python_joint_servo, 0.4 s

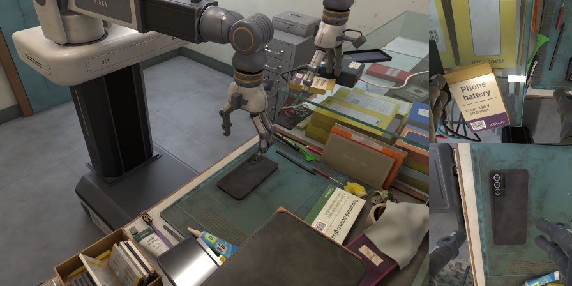R joints -9 89 124 0 -88 8, 592 -90 113, 1 0 -100, 100 2 1, 85, tips 0 -52 146, 12 50 147, -12 51 147. L joints 2 96 153 0 -96 88, 620 187 178, 0 0 -100, 0 -100 0, 126, tips 0 75 145, 12 -74 147, -12 -74 147. Torso joints 596. Camera 952 -579 572, -54 58 -62, 73 69 1
right.servo_j([-0.149, 1.556, 0.124, -0.005, -1.543, 0.131])
right.gripper.move(0.085)
right.move_thumb(0.000, -0.052, 0.146)
right.move_index(0.012, 0.050, 0.147)
right.move_middle(-0.012, 0.051, 0.147)
left.servo_j([0.030, 1.672, 0.153, 0.000, -1.674, 1.540])
left.gripper.move(0.126)
left.move_thumb(0.000, 0.075, 0.145)
left.move_index(0.012, -0.074, 0.147)
left.move_middle(-0.012, -0.074, 0.147)
torso.move(0.596)

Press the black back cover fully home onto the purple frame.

right.servo_j([-0.149, 1.623, 0.110, -0.005, -1.613, 0.132])
right.move_thumb(0.000, -0.051, 0.146)
